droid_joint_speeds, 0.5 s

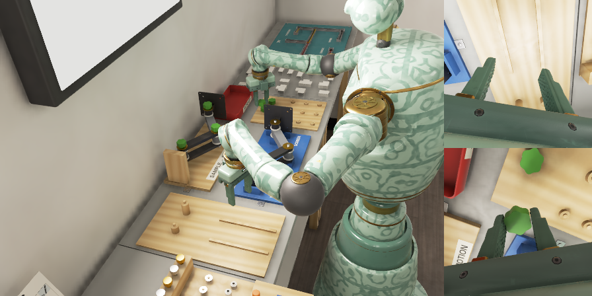R joints 54 31 -37 82 100 -136 -53, 541 -275 87, 0 0 -100, -75 -67 0, 33. L joints 90 81 -88 124 119 -104 56, 370 367 169, 0 -1 -100, 34 94 -1, 60. Torso joints 333. Base. Camera -27 1202 1018, 38 -71 -59, -91 -41 -8

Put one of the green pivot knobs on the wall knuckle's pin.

[0.43, 0.07, -0.47, 0.32, 0.64, -0.18, 0.03, 1.00, 0.00, 0.00, 0.00, 0.00, 0.00, 0.00, 0.00, 0.46, -0.001, 0.000, 0.000, 0.000]
